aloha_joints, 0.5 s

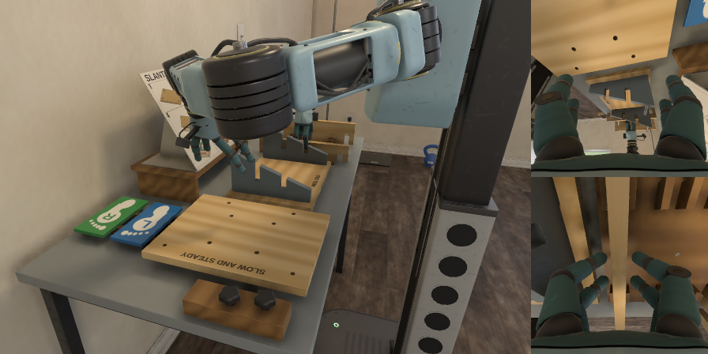R joints 41 86 -72 110 -105 62 -63, 356 -414 64, -1 0 -100, 0 -100 0, 30, tips 18 -23 131, 19 23 131, -19 23 131, -19 -23 131. L joints 74 58 -82 110 -79 74 33, 423 146 205, -11 -40 -91, 97 -26 0, 112, tips 19 66 131, 19 -66 131, -19 -66 131, -19 66 131. Torso joints 738. Base. Camera 91 821 499, 29 -86 -42, -95 -32 0
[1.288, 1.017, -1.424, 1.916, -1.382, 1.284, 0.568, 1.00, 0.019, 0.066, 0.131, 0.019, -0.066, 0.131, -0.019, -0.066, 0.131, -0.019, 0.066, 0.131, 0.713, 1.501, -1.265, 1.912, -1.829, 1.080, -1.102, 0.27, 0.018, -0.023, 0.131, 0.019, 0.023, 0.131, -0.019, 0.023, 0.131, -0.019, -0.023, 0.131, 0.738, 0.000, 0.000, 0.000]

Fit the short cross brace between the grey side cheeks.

[1.288, 1.017, -1.424, 1.916, -1.382, 1.284, 0.568, 1.00, 0.019, 0.066, 0.131, 0.019, -0.066, 0.131, -0.019, -0.066, 0.131, -0.019, 0.066, 0.131, 0.713, 1.501, -1.265, 1.912, -1.829, 1.080, -1.102, 0.04, 0.018, -0.008, 0.128, 0.019, 0.004, 0.126, -0.019, 0.004, 0.126, -0.019, -0.006, 0.126, 0.738, 0.000, 0.000, 0.000]
